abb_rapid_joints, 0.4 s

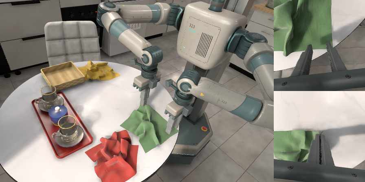R joints 96 14 -99 105 -87 81 0, 531 19 780, 0 0 -100, -100 0 0, 2. L joints 82 44 -83 117 86 -94 -18, 536 206 771, 0 0 -100, -100 0 0, 38. Torso joints 538. Camera 1058 428 1409, -58 -50 -64, -72 69 11
T_ROB_R: MoveAbsJ [95.9,14.4,-99.3,104.8,-86.7,80.9,-0.1], vmax, fine, tool0;
T_ROB_R: g_MoveTo 1.8;
T_ROB_L: MoveAbsJ [82.4,44.1,-83.3,116.7,85.6,-93.8,-18.0], vmax, fine, tool0;
T_ROB_L: g_MoveTo 37.8;
Set_torso [537.8];

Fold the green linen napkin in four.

T_ROB_R: g_MoveTo 0.0;
T_ROB_L: MoveAbsJ [81.6,44.5,-83.7,117.0,84.7,-93.2,-17.9], vmax, fine, tool0;
